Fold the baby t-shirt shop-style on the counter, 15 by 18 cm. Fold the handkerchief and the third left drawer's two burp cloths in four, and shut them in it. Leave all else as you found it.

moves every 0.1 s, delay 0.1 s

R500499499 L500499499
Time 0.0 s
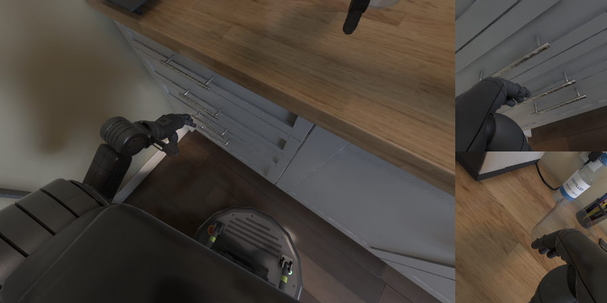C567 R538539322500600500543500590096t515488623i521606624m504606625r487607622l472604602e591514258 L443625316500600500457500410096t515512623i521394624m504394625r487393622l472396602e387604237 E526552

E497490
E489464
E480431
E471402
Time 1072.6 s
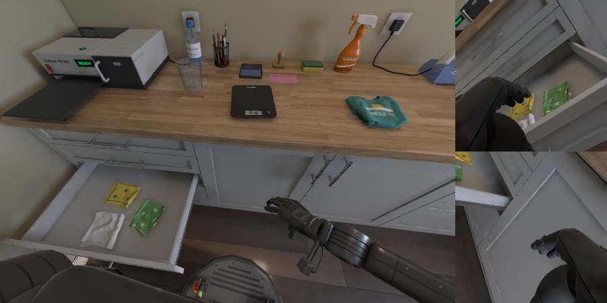C551 R538650296489598514442482580096t515488623i521604625m504606625r487607622l472604603e620596224 L387671251504589545492545411096t515513623i521395624m503394626r487393622l472396602e427590175 E514546

L500537497504497500500e491520514
L499538498503498500500e493524517
L499537499502498500500e500530521
L500534501501499500500e504530522
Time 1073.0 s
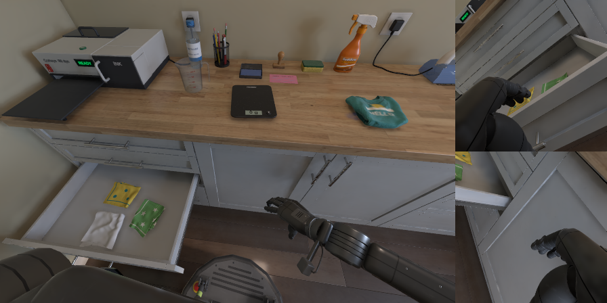C551 R538650296489598514442482580096t515488623i521604625m504606625r487607622l472604603e620596224 L387686250503587550495550414096t515513623i521395624m503394626r487393622l472396602e425600182 E514546

L501530501e502525521
L501524501
L501516501
L500508501
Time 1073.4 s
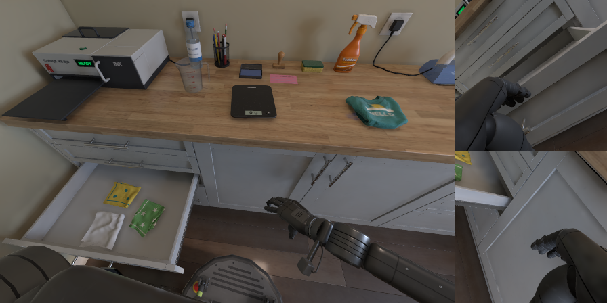C551 R538650296490598514442482580096t515488623i521604625m504606625r487607622l472604603e620596224 L387696250503586550495551414096t515513623i521395624m503394626r487393622l472396602e426608189 E514546

hold
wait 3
L500500501
R500500502
hold
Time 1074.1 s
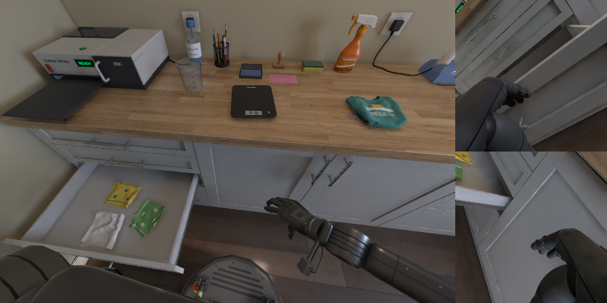C551 R538650296490598514442482580096t515488623i521604625m504606625r487607622l472604603e620596224 L387697250503586550495550414096t515513623i521395624m503394626r487393622l472396602e425609189 E514546

hold
hold
hold
hold
hold
hold
hold
hold
hold
R500500501
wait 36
L500499502
L500499504
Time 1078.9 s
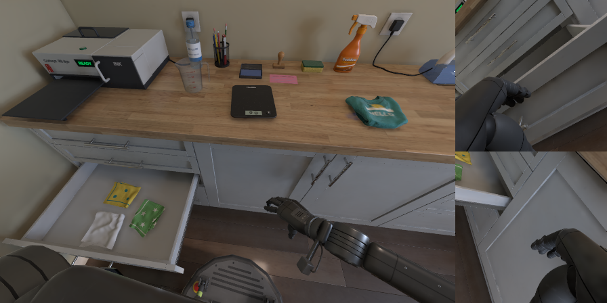C551 R538650296490598514442482580096t515488623i521604625m504606625r487607622l472604603e620596224 L387697250503586550495550414096t515513623i521395624m503394626r487393622l472396602e425609189 E514546

L501500506
L501500506
L501499507
L501499507
